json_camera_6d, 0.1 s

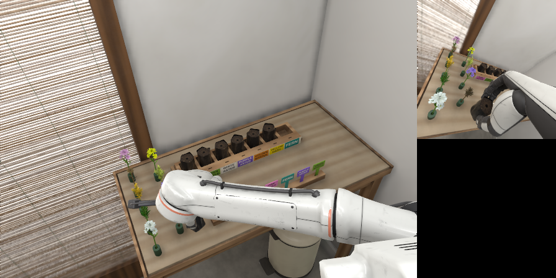R -39 204 909, 8 73 68, 10 -69 72, 42, tips 22 34 177, 34 97 178, 9 96 178, -14 60 80, -31 59 72. Base. Camera 918, -8 -72 -68
{"arm": {"position": [-0.039, 0.204, 0.909], "rotation": [-0.992, -0.014, 0.127, 0.102, -0.689, 0.718], "gripper": 0.042, "thumb": [0.022, 0.034, 0.177], "index": [0.034, 0.097, 0.178], "middle": [0.009, 0.096, 0.178], "ring": [-0.014, 0.060, 0.080], "little": [-0.031, 0.059, 0.072]}, "base": [0.000, 0.000, 0.000]}

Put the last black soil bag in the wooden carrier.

{"arm": {"position": [-0.019, 0.162, 0.911], "rotation": [-0.995, 0.015, 0.099, 0.062, -0.685, 0.726], "gripper": 0.027, "thumb": [0.023, 0.045, 0.175], "index": [0.033, 0.091, 0.177], "middle": [0.009, 0.092, 0.176], "ring": [-0.014, 0.061, 0.079], "little": [-0.030, 0.059, 0.073]}, "base": [0.000, 0.000, 0.000]}
